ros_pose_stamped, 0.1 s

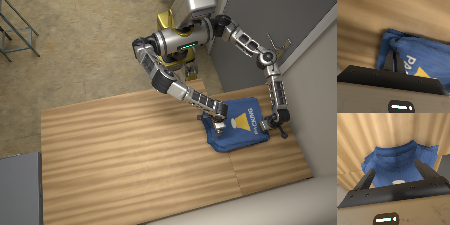R 494 16 124, 0 10 -100, -100 10 0, 110. L 610 288 60, 4 0 -100, -13 -99 0, 6. Base. Camera 748 -375 1223, -34 16 -93, 36 93 3
right_pose: {position: {x: 0.4941, y: 0.0164, z: 0.1243}, orientation: {x: -0.671, y: 0.740, z: 0.034, w: 0.034}}
right_gripper: {position: 0.1099}
left_pose: {position: {x: 0.6103, y: 0.2881, z: 0.0602}, orientation: {x: -0.998, y: 0.064, z: -0.020, w: 0.001}}
left_gripper: {position: 0.0061}
base: {forward: 0.0000, left: 0.0000, turn_left: 0.000}

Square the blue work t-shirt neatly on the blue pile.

right_pose: {position: {x: 0.4945, y: 0.0164, z: 0.1241}, orientation: {x: -0.671, y: 0.740, z: 0.034, w: 0.034}}
left_pose: {position: {x: 0.6096, y: 0.2860, z: 0.0594}, orientation: {x: -0.998, y: 0.064, z: -0.017, w: -0.003}}
left_gripper: {position: 0.0000}
